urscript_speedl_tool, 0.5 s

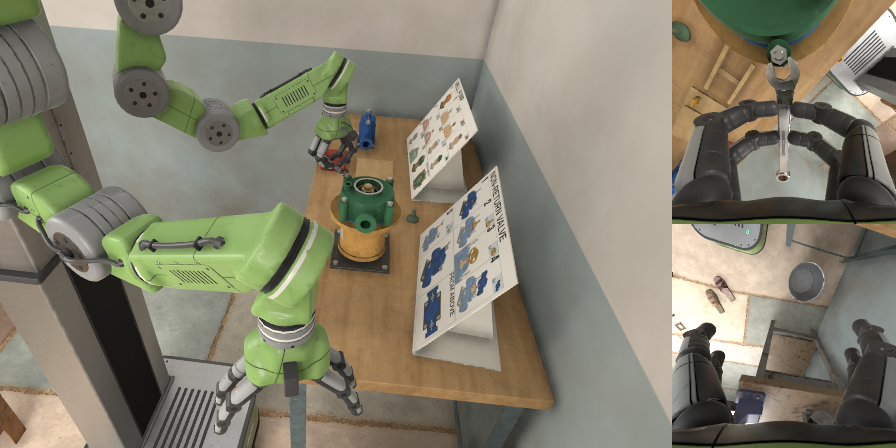R -34 529 300, 0 100 -1, 99 0 17, 126, tips 18 -82 142, 18 82 142, -18 82 142, -18 -82 142. L 20 628 1046, 0 100 0, -84 0 -54, 9, tips 18 13 129, 18 -12 131, -18 -12 130, -18 12 130. Base. Camera 836, 3 62 78, 100 -5 0

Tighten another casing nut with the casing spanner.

speedl(in_tool([0.000, 0.000, 0.000, 0.00, 0.00, 0.00]), a=5) # right
rq_move(0) # right
set_thumb([0.000, 0.000, 0.000]) # right
set_index([0.000, 0.000, 0.000]) # right
set_middle([0.000, 0.000, 0.000]) # right
set_ring([0.000, 0.000, 0.000]) # right
speedl(in_tool([0.005, -0.016, 0.000, 0.00, 0.00, 0.23]), a=5) # left
rq_move(255) # left
set_thumb([0.000, 0.000, 0.000]) # left
set_index([0.000, 0.000, 0.000]) # left
set_middle([0.000, 0.000, 0.000]) # left
set_ring([0.000, 0.000, 0.000]) # left
set_base([0.000, 0.000, 0.000])
